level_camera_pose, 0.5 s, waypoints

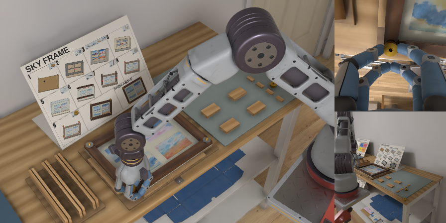R -90 1057 713, 0 100 0, 67 0 74, 19, tips 18 -16 147, 18 19 147, -18 6 142, -18 -6 143. Base. Camera 1919, 0 72 70, 100 0 0
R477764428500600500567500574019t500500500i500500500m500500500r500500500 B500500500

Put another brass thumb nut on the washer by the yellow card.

R475764427500600500595500530004t500515493i498477490m500490495r500510495
